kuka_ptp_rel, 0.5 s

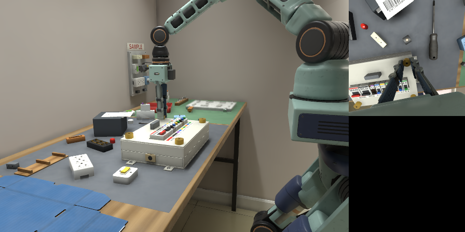R joints 42 48 47 98 -42 53 -164, 540 -86 872, 0 0 -100, 9 -100 0, 23. Torso joints 340. Base. Camera 140 797 1093, 36 -90 -23, -93 -36 -2

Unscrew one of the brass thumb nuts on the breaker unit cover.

PTP_REL {A1 0.00, A2 0.07, A3 0.10, A4 -0.02, A5 -0.11, A6 0.10, A7 -0.71}
GRIP(34.2)
